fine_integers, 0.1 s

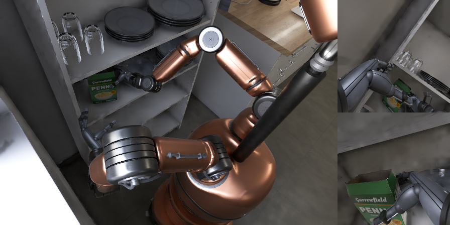R 614 152 909, 52 74 -42, 82 -56 4, 81, tips 13 -22 97, 17 100 98, 3 100 99, -11 100 96. L 369 341 1030, 54 -84 6, -82 -54 -18, 81, tips 13 10 103, 18 -89 104, 3 -89 105, -11 -90 102. Camera -51 516 1666, 37 -47 -80, -66 -74 13
61419,15233,90924,-20324,-11020,-13223,8060,1274,-2248,9706,1745,9984,9815,303,10012,9914,-1064,9958,9631,36875,34094,103044,15168,-10232,17820,8060,1259,1026,10333,1776,-8897,10428,332,-8946,10526,-1057,-9014,10208

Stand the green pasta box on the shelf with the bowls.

59674,13269,91114,-20401,-10941,-13263,8060,1287,-2096,9747,1750,9979,9831,346,10057,9890,-1052,9900,9624,36871,34085,103049,15167,-10245,17823,8060,1259,1026,10333,1776,-8897,10428,332,-8946,10527,-1057,-9015,10208
